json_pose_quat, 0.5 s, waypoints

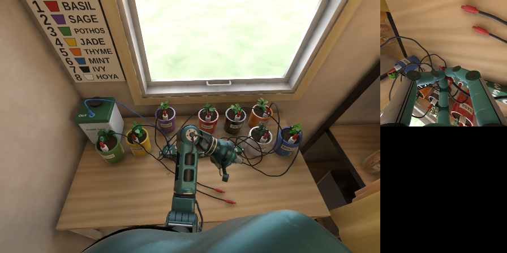R 247 -396 145, -18 -48 -86, 89 30 -35, 2, tips 0 -5 145, 11 6 150, -9 5 150. Base. Head -40 52. Camera 88 -49 795, 47 -40 -78, -65 -76 0
{"arm": {"position": [0.247, -0.396, 0.145], "rotation": [0.059, 0.534, 0.803, -0.260], "gripper": 0.002, "thumb": [0.000, -0.005, 0.145], "index": [0.011, 0.006, 0.150], "middle": [-0.009, 0.005, 0.150]}, "base": [0.000, 0.000, 0.000], "head": [-0.702, 0.900]}

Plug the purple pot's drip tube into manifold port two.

{"arm": {"position": [0.322, -0.376, 0.170], "rotation": [0.324, 0.570, 0.748, -0.100], "gripper": 0.025, "index": [-0.025, -0.013, 0.116], "middle": [0.026, -0.014, 0.115]}, "head": [-0.700, 0.900]}
